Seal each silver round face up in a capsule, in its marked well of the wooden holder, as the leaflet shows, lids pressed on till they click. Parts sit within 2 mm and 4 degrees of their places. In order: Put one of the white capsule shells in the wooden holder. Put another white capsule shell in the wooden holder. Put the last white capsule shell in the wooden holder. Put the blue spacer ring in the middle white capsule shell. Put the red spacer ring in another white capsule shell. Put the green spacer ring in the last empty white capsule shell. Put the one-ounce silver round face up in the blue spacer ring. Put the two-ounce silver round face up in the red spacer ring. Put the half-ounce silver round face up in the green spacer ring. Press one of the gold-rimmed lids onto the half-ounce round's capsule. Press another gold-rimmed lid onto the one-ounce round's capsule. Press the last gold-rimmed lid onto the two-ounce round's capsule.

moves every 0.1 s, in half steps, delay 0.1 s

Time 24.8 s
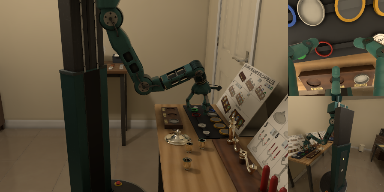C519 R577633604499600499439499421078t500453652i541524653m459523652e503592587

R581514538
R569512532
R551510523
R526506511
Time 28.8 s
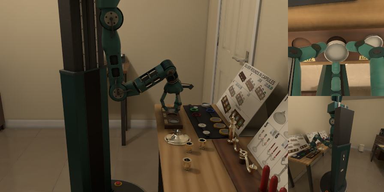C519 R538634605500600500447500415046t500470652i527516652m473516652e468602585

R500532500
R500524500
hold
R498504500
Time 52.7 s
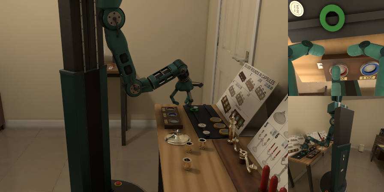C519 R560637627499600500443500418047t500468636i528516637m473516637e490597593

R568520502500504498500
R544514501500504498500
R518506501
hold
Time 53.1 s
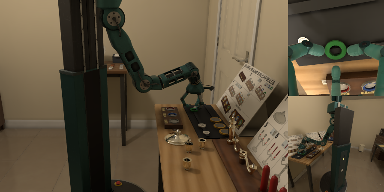C519 R571640628499600500441500419047t500468636i528516637m473516637e498594595

R498500500
hold
R500508500
R502524500
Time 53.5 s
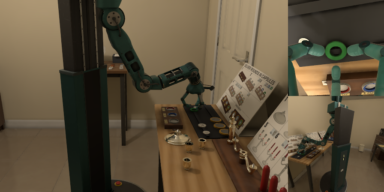C519 R570641628500600500441500419047t500468636i528516637m473516637e498594595

R500526500
R500514500
hold
hold
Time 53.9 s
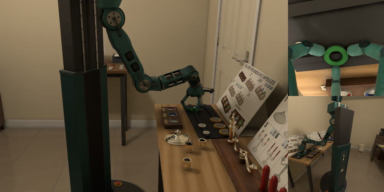C519 R570644628500600500441500419047t500468636i528516637m473516637e497594595

hold
Rt500505500i495497500m504497500
Rt500510500i491495500
Rt500506500i496497500m504497500
Rt500500499i499499499m502499499
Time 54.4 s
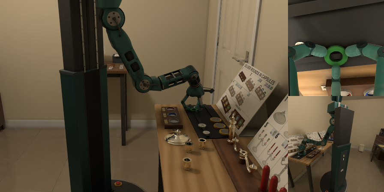C519 R571644628500600500441500419040t500473637i524514638m475515637e497594595

Rt500501498i496498497m505497497
Rt500502498i495497497
R500498500
R500490500i496498498
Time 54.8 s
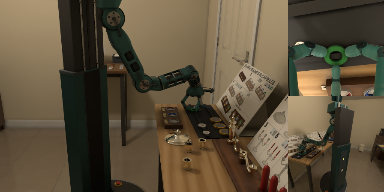C519 R570644628500600500441500419039t500472636i524514636m476514636e497594595

R494478492
R483466478
R469466457
R452472435
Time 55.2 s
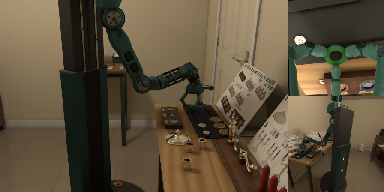C519 R567638623500600500441500419039t500472636i524514636m476514636e494595593

R442480422
R438488418
R436496418
R438502418
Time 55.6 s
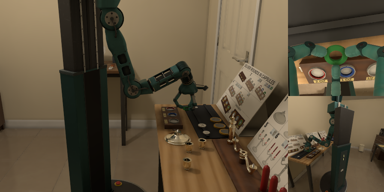C519 R554635606500600501441501419039t500472636i524514636m476514636e482600587

R438504418
R438506416
R444506426
R454506441
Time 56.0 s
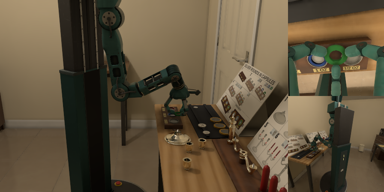C519 R541636589500600501441501419039t500472636i524514636m476514636e470602584

R471506461
R487504482
R500500496498500500500
hold
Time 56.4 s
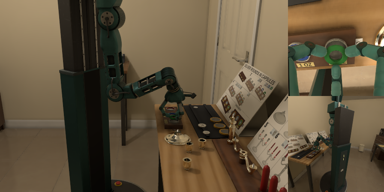C519 R538637584500600500441500419039t500472636i524514636m476514636e467602584

hold
R498512500
R498524498
R498524498
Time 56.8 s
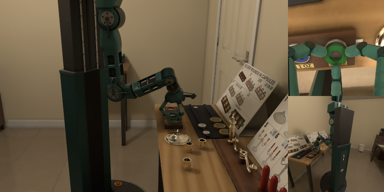C519 R538639584500600500441500419039t500472636i524514636m476514636e466602584

R500516500
hold
R500502500
hold
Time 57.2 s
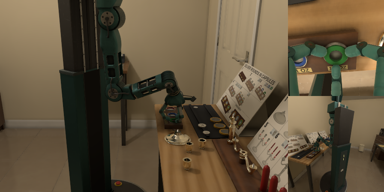C519 R538641584500600500441500419039t500472636i524514636m476514636e466602584

hold
Rt500502499i498499499m502499499
Rt500499500i499500500m501500500
Ri501501500m499501500
Rt500498500i502501500m498501500
Rt500497500i504502500m497502500
hold
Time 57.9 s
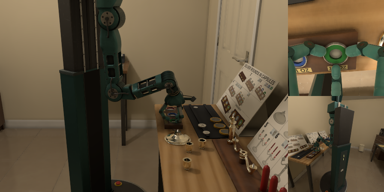C519 R537641584500600500441500419043t500470636i526515637m474515636e465602584

hold
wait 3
R500498500
R500494500
R500484500
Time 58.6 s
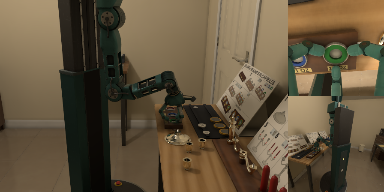C519 R537641584500600500441500419047t500468636i528516637m473516636e466602584

R500474500
R512474492
R529480477500498500500
R551488460
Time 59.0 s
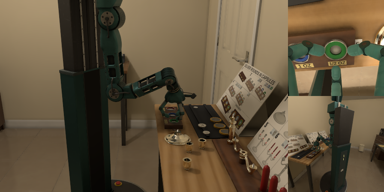C519 R539636583500600500441500419047t500468636i528516637m473516636e470601583

R568496446500496502500
R578504438500494502500
R580508436
R580512436500496498500
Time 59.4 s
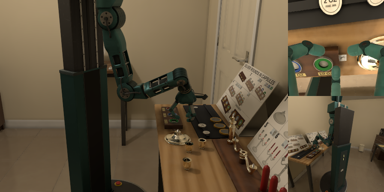C519 R554636571499600500444500417047t500468636i528516637m473516636e487598576

R580516436500496498500
R570518444498496498500
R557516454498496498500
R535512471
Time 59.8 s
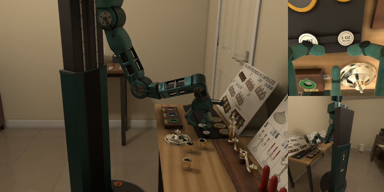C519 R570639559499600500447500415047t500468636i528516637m473516636e502591568

R514504488
hold
hold
hold
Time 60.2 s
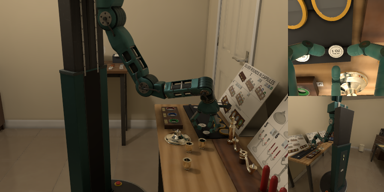C519 R573640556500600500447500415047t500468636i528516637m473516636e503590567

R502506500t500504500i496497500m504498500
R502512500
R500518500i496497500m504498500
R498522500i499499500m501500500
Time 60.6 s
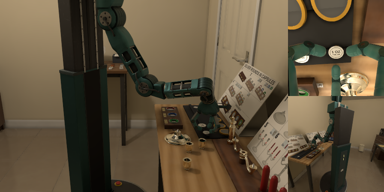C519 R573642556500600500447500415040t500472636i524514637m476514636e503590567

R500516500t500503499i497498498m503498498
R500506500t500501500i499500500m501500500
Rt500501499i497498499m503498499
Rt500501501i499500501m501500501
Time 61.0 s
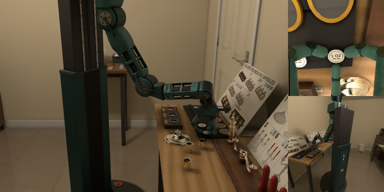C519 R573645556500600500447500415034t500474636i521512636m479512635e503590567

Rt500501500i499499500m501499500
Ri499499501m501500501
Rt500506500i494497500m506497500
Rt500511500i492495500m508495500
Rt500502500i498499499m502499499
Rt500501498i496498497m504498497
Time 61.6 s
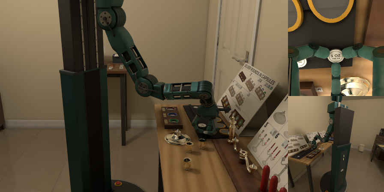C519 R573644556500600500447500415026t500479638i518510638m482511638e503590567

Rt500501497i496498496m504498496
R500494500
R498484502t500501499
R490472514
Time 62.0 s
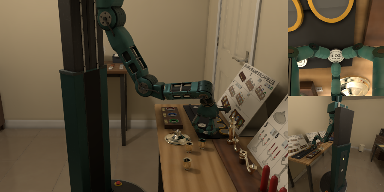C519 R573644556500600500447500415026t500479636i518511636m482511636e503590568

R479466531
R465468551
R452476567
R446484576
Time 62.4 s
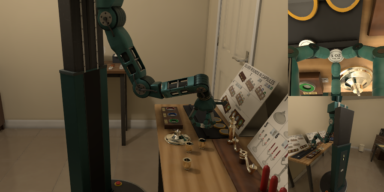C519 R567637564500600500447500415026t500478636i518511636m482511636e496594573

R444490578
R446496578
R446498578
R446500578
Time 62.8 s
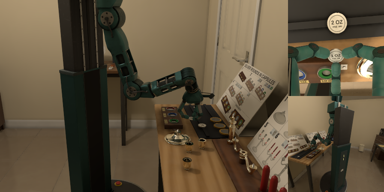C519 R555635580500600499447500415026t500478636i518511636m482511636e484599581

R444504578
R444506578
R446506576
R456504563
